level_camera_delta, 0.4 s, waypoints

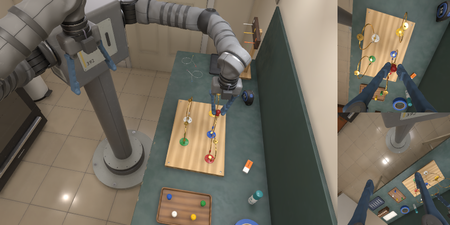R -229 452 487, 0 100 0, 65 0 76, 124. L 202 663 524, 0 100 0, 100 0 -9, 19. Camera 863, 0 79 61, 100 0 0

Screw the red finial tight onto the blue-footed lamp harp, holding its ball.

R500500500 L499500500500617500498
